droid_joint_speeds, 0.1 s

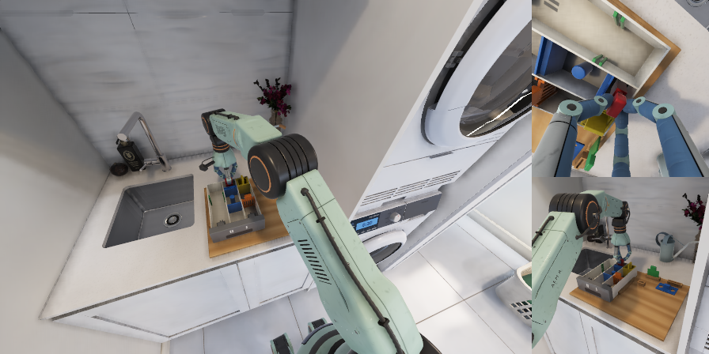R joints -15 45 53 -2 76 15, 612 169 91, -2 -1 -100, 100 1 -2, 10, tips 0 -19 147, 6 7 143, -8 7 143. Torso joints 274. Base. Head -18 43. Camera 51 184 609, 69 -22 -69, -31 -95 0

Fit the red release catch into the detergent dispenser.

[0.00, 0.03, 0.04, 0.00, -0.07, 0.00, 1.00, 0.000, 0.000, 0.000, 0.000, 0.000, 0.000, 0.000, 0.000, 0.000, 0.000, 0.000, 0.000, 0.00, 0.00, 0.00]
